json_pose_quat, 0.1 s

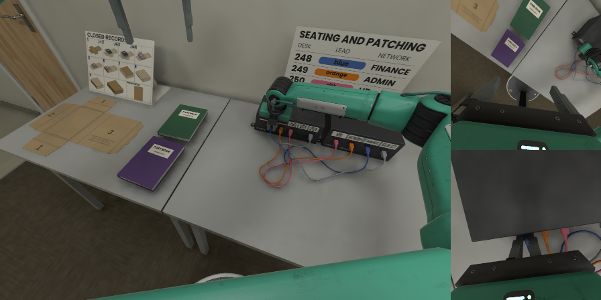R 702 -278 53, 24 -11 -96, -45 -89 -1, 13. L 574 70 453, 0 0 -100, 0 -100 0, 110. Base. Camera 134 -11 583, 66 -8 -75, -12 -99 0
{"right": {"position": [0.702, -0.278, 0.053], "rotation": [0.028, 0.964, -0.232, 0.130], "gripper": 0.013}, "left": {"position": [0.574, 0.070, 0.453], "rotation": [0.001, -1.000, 0.000, 0.001], "gripper": 0.110}, "base": [0.000, 0.000, 0.000]}

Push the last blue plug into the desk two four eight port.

{"right": {"position": [0.701, -0.276, 0.052], "rotation": [0.028, 0.964, -0.232, 0.127], "gripper": 0.028}, "left": {"rotation": [0.000, -1.000, 0.000, 0.000]}}
